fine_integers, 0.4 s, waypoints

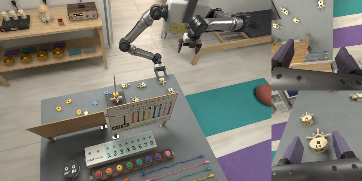R 317 -118 59, 92 29 -24, 30 -95 0, 67. L 515 -56 560, 0 0 -100, 0 100 0, 94. Base. Camera 1289 -362 1258, -54 1 -84, -6 100 5
31737,-11818,5901,-23125,-3590,-18049,6702,51475,-5649,55970,-19,31415,-15,9400,0,0,0

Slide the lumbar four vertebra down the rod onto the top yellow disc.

33754,-11115,3289,-23122,-3657,-17926,6702,51487,-5633,55984,-19,31413,-12,9400,16,5,1
